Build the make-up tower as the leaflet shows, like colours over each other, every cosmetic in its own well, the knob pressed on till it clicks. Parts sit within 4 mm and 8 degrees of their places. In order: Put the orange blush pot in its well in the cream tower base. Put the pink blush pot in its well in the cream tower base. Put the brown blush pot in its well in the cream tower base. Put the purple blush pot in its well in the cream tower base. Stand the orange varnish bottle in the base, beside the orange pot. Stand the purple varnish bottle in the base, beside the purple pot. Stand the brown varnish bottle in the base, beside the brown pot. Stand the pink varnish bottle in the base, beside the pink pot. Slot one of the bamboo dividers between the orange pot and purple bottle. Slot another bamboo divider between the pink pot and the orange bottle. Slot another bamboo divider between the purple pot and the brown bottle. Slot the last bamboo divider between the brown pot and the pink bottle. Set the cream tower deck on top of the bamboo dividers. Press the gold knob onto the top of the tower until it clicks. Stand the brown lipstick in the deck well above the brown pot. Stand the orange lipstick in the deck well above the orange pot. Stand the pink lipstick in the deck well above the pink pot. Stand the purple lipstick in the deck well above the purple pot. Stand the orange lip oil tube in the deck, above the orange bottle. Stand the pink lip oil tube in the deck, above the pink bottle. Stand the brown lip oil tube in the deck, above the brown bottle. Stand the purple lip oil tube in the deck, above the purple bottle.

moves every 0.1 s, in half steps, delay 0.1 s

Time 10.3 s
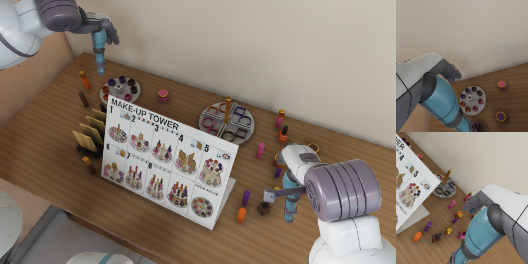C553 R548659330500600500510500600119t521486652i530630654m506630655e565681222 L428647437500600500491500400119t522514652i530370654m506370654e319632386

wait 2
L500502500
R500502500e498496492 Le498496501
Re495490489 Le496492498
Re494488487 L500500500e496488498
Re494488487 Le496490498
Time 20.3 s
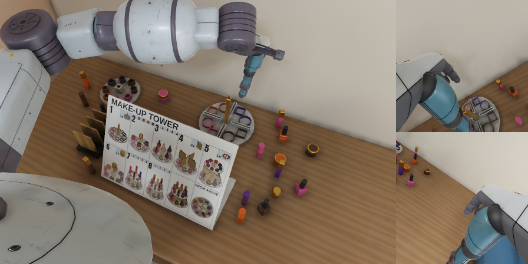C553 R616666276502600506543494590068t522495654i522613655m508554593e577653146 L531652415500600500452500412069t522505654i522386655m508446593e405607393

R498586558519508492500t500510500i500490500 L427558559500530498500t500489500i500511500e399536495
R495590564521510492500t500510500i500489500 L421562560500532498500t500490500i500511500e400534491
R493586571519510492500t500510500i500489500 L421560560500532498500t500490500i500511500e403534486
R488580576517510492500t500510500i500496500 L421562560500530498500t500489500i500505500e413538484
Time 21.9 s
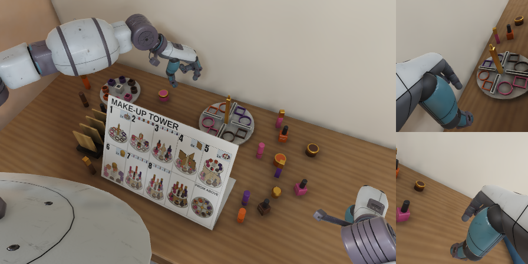C553 R598695331514598513565481573036t522519654i522597655m508554593e598671191 L482690453503600500407503463036t521481653i521403654m509446593e362627384

R470500553494508501500e469598603 L458536532500516500500
R465494565492510502500e474580620 L451538539502518500500
R459494574490512500500e482560637 L444548543500522500500
R455492587490512500500 L437554550500524500500
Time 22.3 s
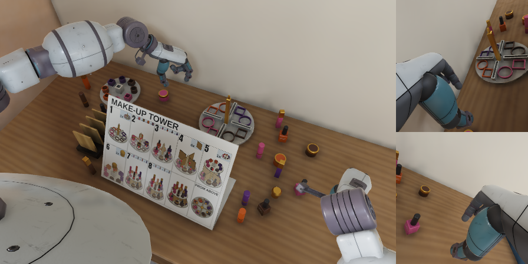C553 R591694345513599507571486569036t522519654i522597655m508554593e593688215 L472698461503600500403503476036t521481653i521403654m509446593e361632383

R449496595488514501500 L435562551500526500500
R446492601488516501500 L446558544502522500500
R444490604487516499500 L465546530502514500500
R444492602487516499500 L481530514500508500500
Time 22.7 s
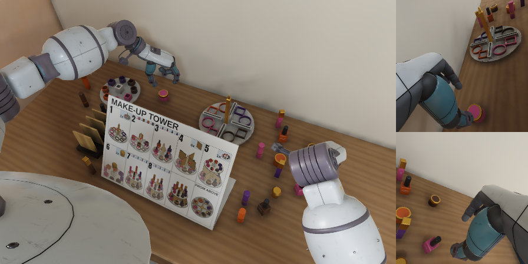C553 R580692365513599497578492562036t522519654i522597655m508554593e586694249 L462710469504600500401504489036t521481653i521403654m509446593e365640383

R446492601487516499500 L493512504
R447502597489514498500e473472631
R450522590489512498500e514434603
R461548574491510498500e535422570 L500500500
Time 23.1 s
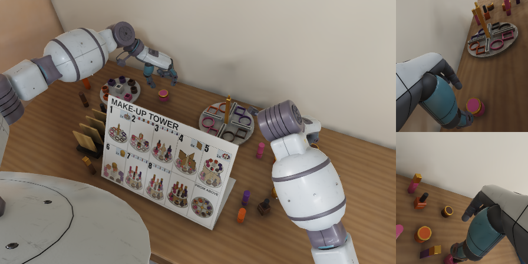C553 R570693382514598488583495555036t522519654i522597655m508554593e581689276 L461710469504600500401504491036t521481653i521403654m509446593e366641383

R477570548496508499500e520456535
R490584522e498500502
R497572505e491520486
R500546500e494516483
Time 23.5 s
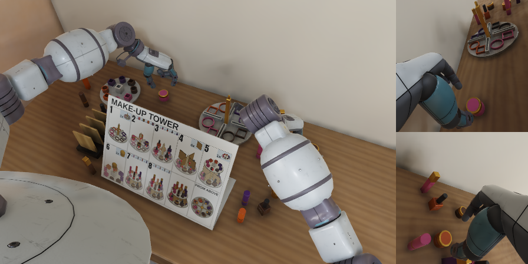C553 R567708389514598485585496552036t522519654i522597655m508554593e583685280 L462710469503600500401503490036t521481653i521403654m509446593e366641383

R500522498502500502500
hold
hold
hold
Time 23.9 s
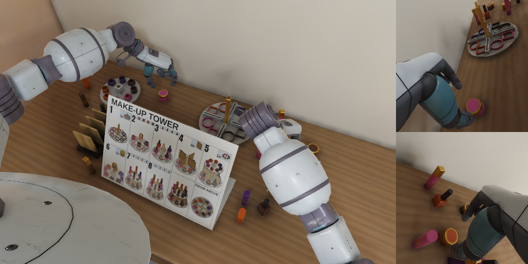C553 R567710388513598485585496552036t522519654i522597655m508554593e582686279 L462710469503600500401503490036t521481653i521403654m509446593e366641383

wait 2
Re517482503
Re534458505
Re545440509
Re543436509
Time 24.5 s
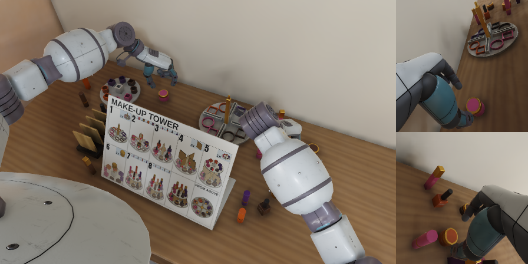C553 R567710388514598485585495552036t522519654i522597655m508554593e588679280 L462710469503600500401503490036t521481653i521403654m509446593e366641383

R500500500e539436510
Re537436511
R498498500e533436511
Re531436512
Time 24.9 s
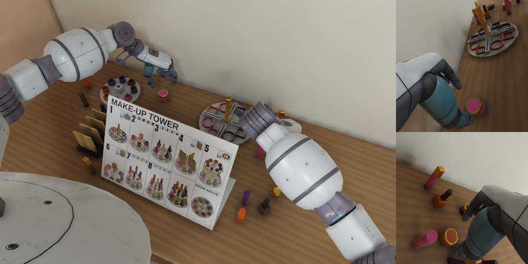C553 R567710388514598485585495552036t522519654i522597655m508554593e595666282 L462710469503600500401503490036t521481653i521403654m509446593e366641383

Re527432513
Re525432513
Re522432516
Re518434517
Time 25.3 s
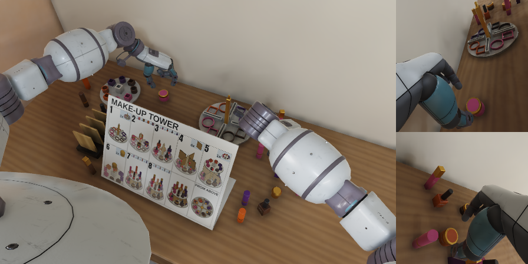C553 R567710388514598486585495552036t522519654i522597655m508554593e600652285 L462710469503600500401503490036t521481653i521403654m509446593e366641383

Re516432517
Re512430518
R498500500e510430518
Re506430519
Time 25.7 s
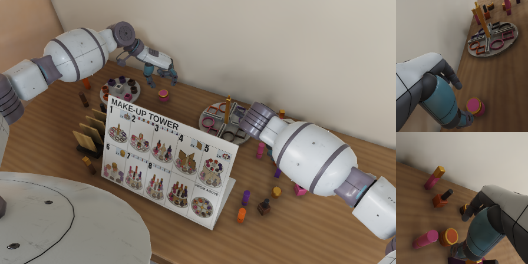C553 R567710388514598486585495552036t522519654i522597655m508554593e603638289 L462710469503600500401503490036t521481653i521403654m509446593e366641383

Re504430520
Re500430520
Re498430521
R498498500e493428524
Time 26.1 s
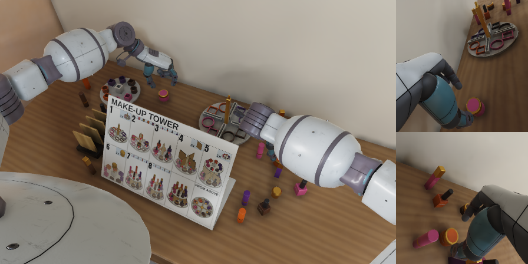C553 R567710388514598486585495552036t522519654i522597655m508554593e603624293 L462710469503600500401503490036t521481653i521403654m509446593e366641383

Re491428524
Re487426525
R498500500498500502500e483428526
Re481426525
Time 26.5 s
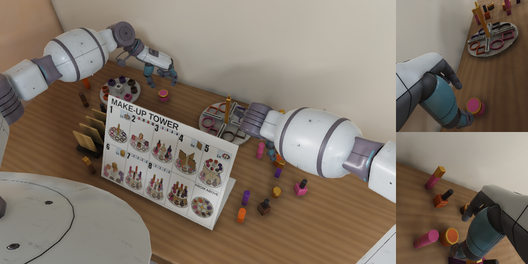C553 R567711388514598486585496552036t522519654i522597655m508554593e600610299 L462710469503600500401503490036t521481653i521403654m509446593e366641383

Re477432525
hold
Re491478508
hold
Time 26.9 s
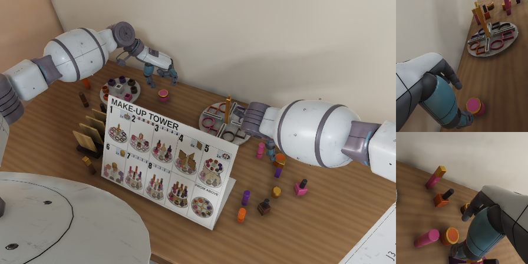C553 R567710388513598485585496552036t522519654i522597655m508554593e597601302 L461710469504600500401503490036t521481653i521403654m509446593e366641383

hold
hold
R502512500
R504526499500502500500t500502500i500498500
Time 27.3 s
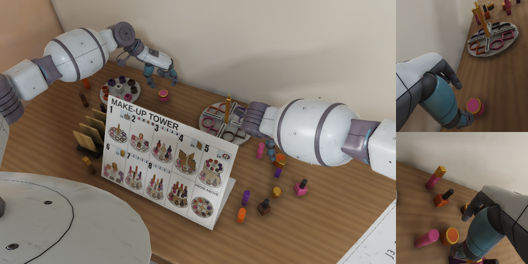C553 R567711388513598485585496552036t522519654i522597655m508554593e597601302 L462710469503600500401503490036t521481653i521403654m509446593e366641383

R504538499500504500500t500505500i500495500
R504540501t500505500
R502536502t499505500i500495500
R500528500t500505500i501495500
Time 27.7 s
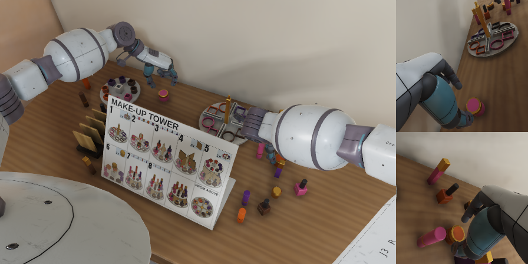C553 R568719388513598485586497551029t522524654i522592655m508554593e596606304 L462710469503600500401503490036t521481653i521403654m509446593e366641383

R500514500i501495500
Rt500505499i500495500
Rt500505499i500495500
Rt500505500i500495500
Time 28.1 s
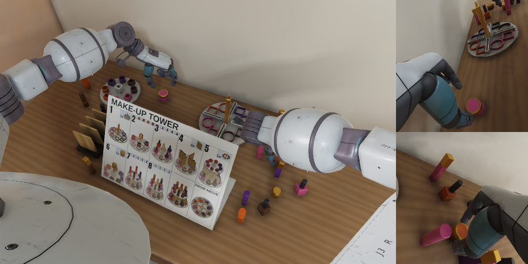C553 R568720388513598485586496551021t522529653i522587655m508554593e596607304 L462710469503600500401503490036t521481653i521403654m509446593e366641383

Rt500499500i500499500
Rt500505499i501494499m500500498
Rt501512497i502487497m500499496
R500498500t501517496i502483496e498492502
R498482502m500500496e500482500
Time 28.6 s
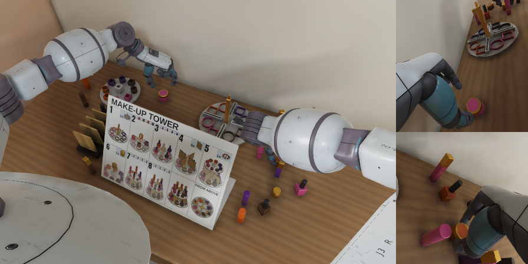C553 R568720388513598485586496551019t522530653i523585655m509554590e596607304 L462710469503600500401503490036t521481653i521403654m509446593e366641383

R497460507t501518496i502483496m500500496e500474498 Le498492500
R494432522500496500500m500500496e499462496
R489420537500492500500m500500496e494456501
R486422558500486500500t502517496m500500496e484460514
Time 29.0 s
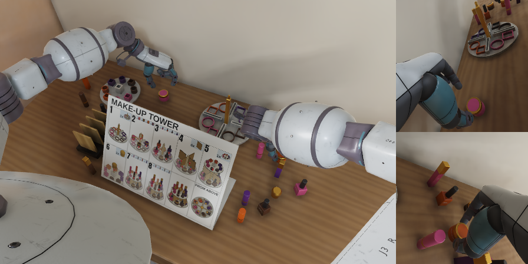C553 R567709392513598486585496553018t521531653i523584655m509554585e595600304 L462710469503600500401503490036t521481653i521403654m509446593e366640383

R482432578500484500500e476468523
R477442593500480500500m500500496e466474534
R473454596500480502500e463486539
R467458597502478502500e460490541
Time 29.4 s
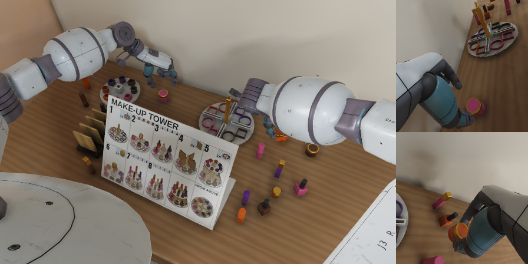C553 R562696410515598487577497563018t521531653i523584655m509554580e589595310 L462710469504600500401503490036t521481653i521403654m509446593e366640383

R461462594502478502500m500502499e458494542
R452460590502476500500e454492543
R445460585502476500500e452494543
R433462578502476500500e451496541
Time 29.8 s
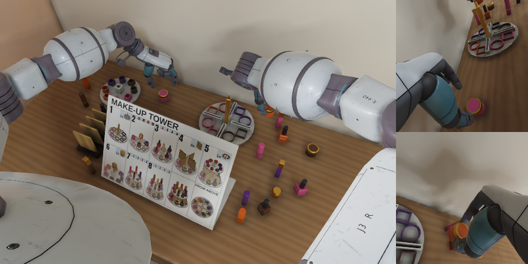C553 R553689428516598489566497575019t521531653i523584655m509556579e579594319 L462710469503600500401503490036t521481653i521403654m509446593e366640383

R425462571502476500500e449492539
R418468565502476500500e445492540
R414478559502478500500e445498538
R418508554502480500500e445520540
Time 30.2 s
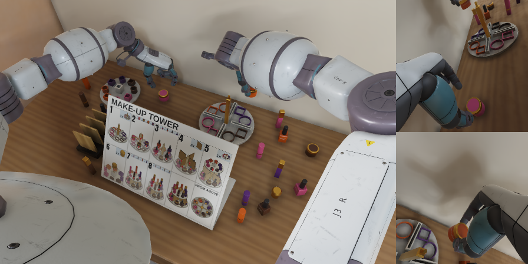C553 R537682442518598492553497585019t521531653i523584655m509556579e568593328 L462710469503600500401503490036t521481653i521403654m509446593e366640383

R425540549502480500500e447536540
R444578534502486500500e456552534
R466598522502490500500e469562525
R484604510e479564517
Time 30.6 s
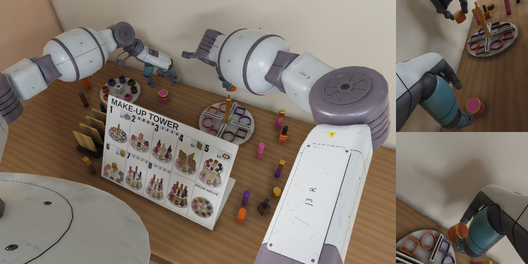C553 R525692449520598494545497589019t521531653i523584655m509556579e558602335 L461710469503600500401503490036t521481653i521403654m509446593e366640383

R495598503e484560512
R500576498
R500552498e500542500
R502524500e505528497
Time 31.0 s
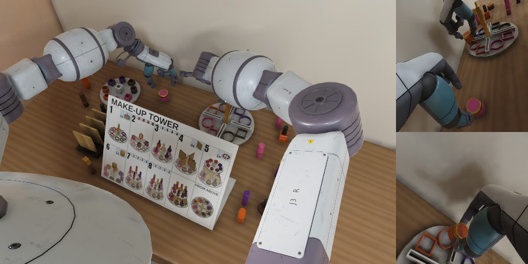C553 R524709450520598494543497590019t521531653i523584655m509556579e556612337 L462710469503600500401503490036t521481653i521403654m509446593e366640383

hold
R502500500
hold
hold
